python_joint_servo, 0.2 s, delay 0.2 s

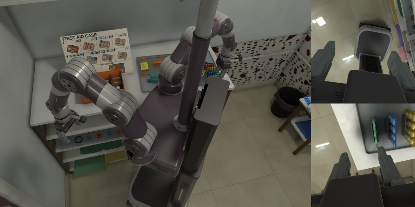R joints 118 45 28 74 0 33 -149, -150 -587 112, 0 1 -100, 51 -86 0, 50. L joints -1 23 20 108 0 29 2, 418 179 212, 0 0 -100, 0 -100 0, 94. Torso joints 816. Base. Camera -130 559 1168, 21 -57 -80, -93 -36 2
right.servo_j([2.058, 0.782, 0.494, 1.289, 0.001, 0.582, -2.592])
right.gripper.move(0.050)
left.servo_j([-0.025, 0.410, 0.349, 1.879, -0.001, 0.505, 0.026])
left.gripper.move(0.094)
torso.move(0.816)
base.move(0.000, 0.000, 0.000)

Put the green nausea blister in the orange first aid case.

right.servo_j([2.036, 0.808, 0.491, 1.270, 0.000, 0.579, -2.569])
right.gripper.move(0.028)
left.servo_j([-0.026, 0.410, 0.349, 1.878, -0.002, 0.506, 0.028])
